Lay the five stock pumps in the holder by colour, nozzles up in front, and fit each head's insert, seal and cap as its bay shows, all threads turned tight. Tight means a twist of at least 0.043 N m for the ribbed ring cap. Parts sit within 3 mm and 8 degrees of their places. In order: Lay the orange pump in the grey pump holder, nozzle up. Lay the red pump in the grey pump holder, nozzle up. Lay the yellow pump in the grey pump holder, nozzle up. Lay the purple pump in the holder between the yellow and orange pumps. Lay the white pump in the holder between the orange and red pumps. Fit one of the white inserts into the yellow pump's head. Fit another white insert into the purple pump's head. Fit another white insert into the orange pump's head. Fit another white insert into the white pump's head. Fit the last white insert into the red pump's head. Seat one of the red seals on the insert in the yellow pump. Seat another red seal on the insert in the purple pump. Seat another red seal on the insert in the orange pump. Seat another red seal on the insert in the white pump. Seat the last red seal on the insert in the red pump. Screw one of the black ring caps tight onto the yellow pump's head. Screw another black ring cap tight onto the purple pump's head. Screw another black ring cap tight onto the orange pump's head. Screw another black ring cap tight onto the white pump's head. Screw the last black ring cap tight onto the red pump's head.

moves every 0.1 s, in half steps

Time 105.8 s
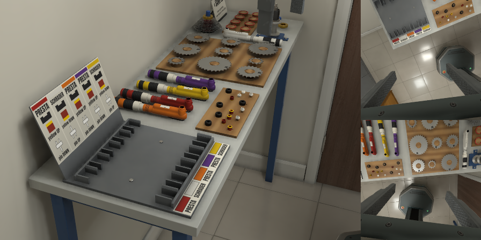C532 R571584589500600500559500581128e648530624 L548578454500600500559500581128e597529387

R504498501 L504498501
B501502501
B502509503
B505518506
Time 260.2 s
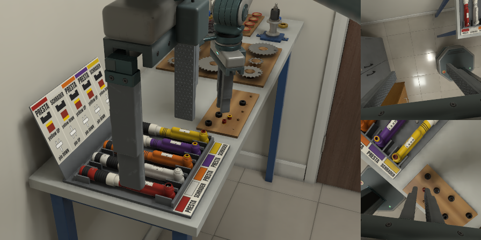C532 R531661516499600500477500597018e575561582 L495578354500600500539500592128e558529300

R512536521
hold
hold
R504500501500500500500
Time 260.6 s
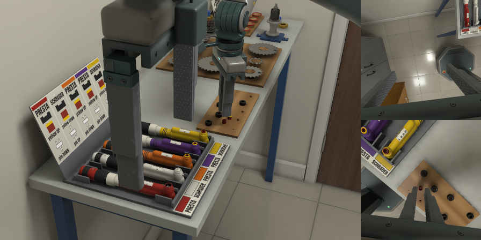C532 R532666519500600500478500598018e576564584 L495578354500600500539500592128e558529300

hold
hold
R502510500e494502497
R502522500e491510496
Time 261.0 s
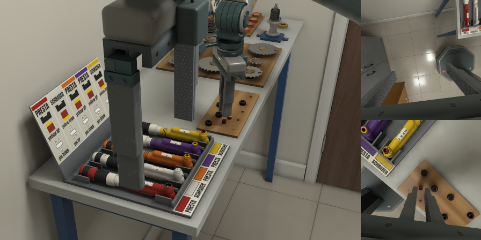C532 R533666519500600500478500598018e576564584 L495578354500600500539500592128e558529300

R504528501e491512496
R504528501e492516499
R504522501
R502516500
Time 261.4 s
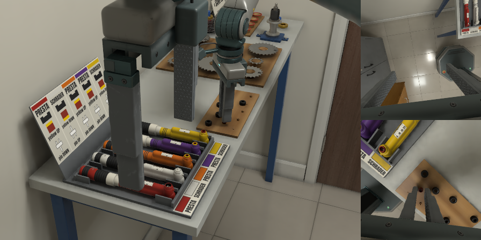C532 R533671519500600500478500598018e574566583 L495578354500600500539500592128e558529300

hold
hold
hold
R502500500500500500482
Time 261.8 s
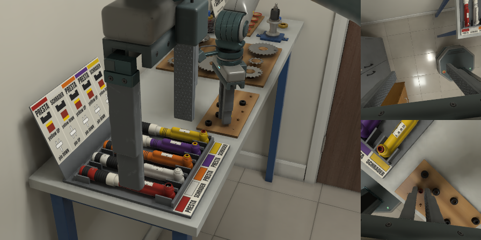C532 R533672519500600500478500598018e574567583 L495578354500600500539500592128e558529300

hold
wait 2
R502496500
R502486500
R502472500
